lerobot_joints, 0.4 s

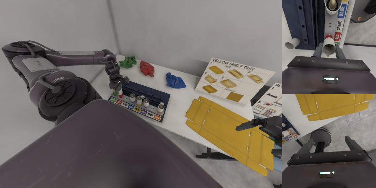R joints -47 133 50 112 -74 24 149, 452 -238 1140, 0 0 -100, 0 -100 0, 110. L joints 93 100 -117 111 -68 -9 30, 294 473 939, -1 0 -100, -93 -36 1, 41. Torso joints 844. Base. Head 44 57. Camera 105 50 1541, 39 38 -84, 69 -72 0
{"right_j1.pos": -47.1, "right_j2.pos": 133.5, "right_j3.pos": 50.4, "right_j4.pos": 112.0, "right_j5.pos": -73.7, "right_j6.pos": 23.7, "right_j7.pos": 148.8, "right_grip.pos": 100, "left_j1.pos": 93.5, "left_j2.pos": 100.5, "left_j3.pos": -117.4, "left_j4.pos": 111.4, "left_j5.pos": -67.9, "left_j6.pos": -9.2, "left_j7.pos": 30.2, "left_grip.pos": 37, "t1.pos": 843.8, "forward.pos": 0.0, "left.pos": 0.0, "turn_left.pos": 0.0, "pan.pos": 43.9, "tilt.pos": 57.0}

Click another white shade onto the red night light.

{"right_j1.pos": -47.1, "right_j2.pos": 133.4, "right_j3.pos": 50.4, "right_j4.pos": 112.0, "right_j5.pos": -73.7, "right_j6.pos": 23.6, "right_j7.pos": 148.8, "right_grip.pos": 100, "left_j1.pos": 90.2, "left_j2.pos": 97.4, "left_j3.pos": -120.9, "left_j4.pos": 108.8, "left_j5.pos": -60.7, "left_j6.pos": -9.5, "left_j7.pos": 29.7, "left_grip.pos": 28, "t1.pos": 843.8, "forward.pos": 0.0, "left.pos": 0.1, "turn_left.pos": 0.0, "pan.pos": 43.8, "tilt.pos": 57.0}
